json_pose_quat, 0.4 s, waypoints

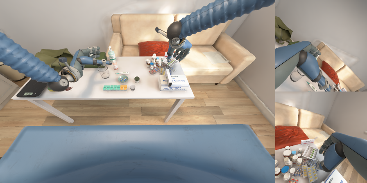R 752 -286 164, 21 1 -98, 56 -82 12, 44, tips 27 40 198, 37 109 200, 7 110 200, -22 110 194. L 675 238 232, 57 -79 -23, -81 -58 -3, 154, tips 26 17 196, 37 -167 199, 7 -168 200, -22 -169 194. Camera 93 0 609, 59 -1 -81, -1 -100 0
{"right": {"position": [0.752, -0.286, 0.164], "rotation": [0.029, 0.949, 0.298, 0.103], "gripper": 0.044, "thumb": [0.027, 0.040, 0.198], "index": [0.037, 0.109, 0.200], "middle": [0.007, 0.110, 0.200], "ring": [-0.022, 0.110, 0.194]}, "left": {"position": [0.675, 0.238, 0.232], "rotation": [0.273, 0.694, -0.365, 0.558], "gripper": 0.154, "thumb": [0.026, 0.017, 0.196], "index": [0.037, -0.167, 0.199], "middle": [0.007, -0.168, 0.200], "ring": [-0.022, -0.169, 0.194]}}

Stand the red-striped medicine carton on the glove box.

{"right": {"position": [0.911, -0.341, 0.144], "rotation": [-0.007, 0.849, 0.513, 0.127], "index": [0.037, 0.110, 0.200], "ring": [-0.022, 0.111, 0.194]}, "left": {"rotation": [0.273, 0.693, -0.365, 0.558]}}
